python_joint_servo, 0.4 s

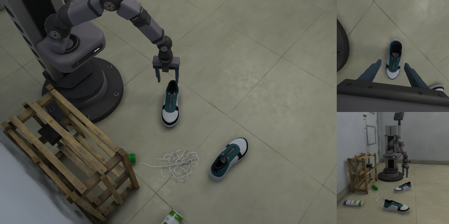R joints -39 53 93 -1 31 95, 426 297 207, 5 3 -100, 82 57 5, 85. Torso joints 245. Camera 1027 -346 1409, -34 36 -87, 74 67 -1
arm.servo_j([-0.687, 0.922, 1.624, -0.018, 0.543, 1.665])
arm.gripper.move(0.085)
torso.move(0.245)

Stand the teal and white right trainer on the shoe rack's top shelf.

arm.servo_j([-0.608, 1.119, 1.424, 0.001, 0.606, 1.550])
arm.gripper.move(0.128)
